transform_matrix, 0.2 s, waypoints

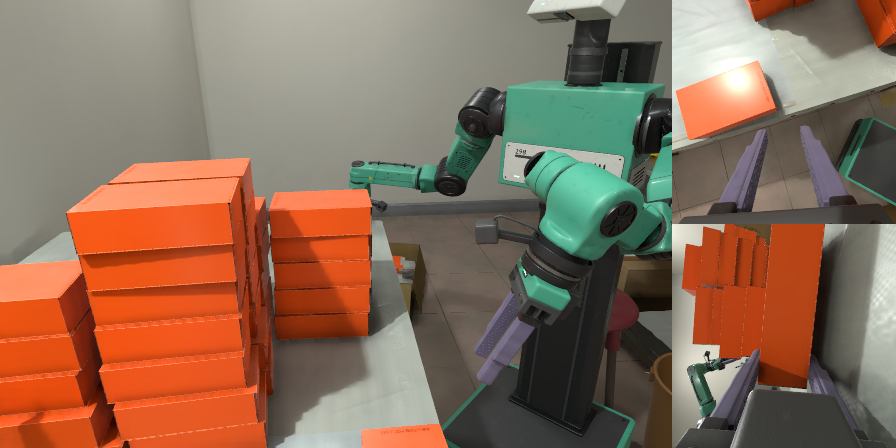R 242 -488 43, 83 51 -20, -14 -16 -98, 51. L 621 114 147, 22 -33 -92, -84 -54 0, 40. Camera 1078 319 522, -65 -66 -37, -70 71 -4
right matrix: 0.532 -0.145 0.834 0.242 -0.845 -0.155 0.512 -0.488 0.055 -0.977 -0.205 0.043; gripper: 0.051
left matrix: 0.498 -0.840 0.216 0.621 -0.770 -0.543 -0.335 0.114 0.399 0.000 -0.917 0.147; gripper: 0.040

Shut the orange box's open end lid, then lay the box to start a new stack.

right matrix: 0.532 -0.152 0.833 0.242 -0.845 -0.157 0.511 -0.488 0.053 -0.976 -0.212 0.042; gripper: 0.064
left matrix: 0.498 -0.840 0.216 0.622 -0.770 -0.543 -0.335 0.114 0.399 0.001 -0.917 0.147
